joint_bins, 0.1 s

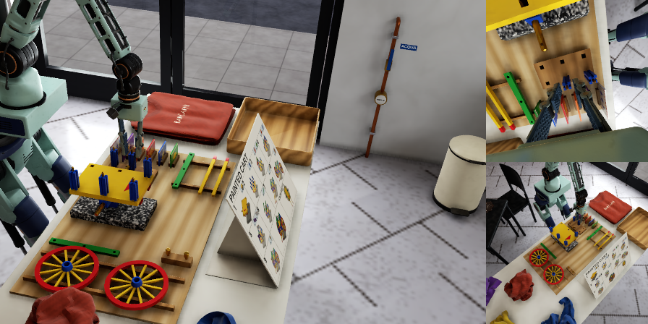R joints -1 22 -7 127 4 31 80, 405 -40 96, 0 -1 -100, -100 0 0, 30. Torso joints 363. Base. Camera 955 -1403 1070, -12 81 -57, 98 19 7

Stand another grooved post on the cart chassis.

127 131 126 128 132 125 124 56 128 128 128 128
